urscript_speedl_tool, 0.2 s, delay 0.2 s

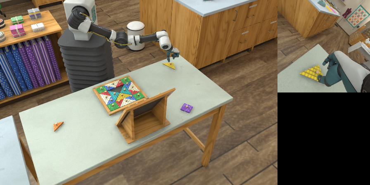R 228 1121 1596, 0 100 0, 74 0 67, 22, tips 15 21 125, 15 73 125, 6 43 74, -10 40 66, -22 39 59. Base. Camera 1182, -2 68 74, 100 2 0

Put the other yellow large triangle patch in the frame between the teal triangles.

speedl(in_tool([0.004, -0.002, 0.089, 0.00, 0.00, 0.00]), a=5)
rq_move(215)
set_thumb([-0.001, 0.025, 0.000])
set_index([0.001, -0.022, 0.000])
set_middle([0.000, 0.000, 0.000])
set_ring([0.000, 0.000, 0.000])
set_little([0.000, 0.000, 0.000])
set_base([0.000, 0.000, 0.00])
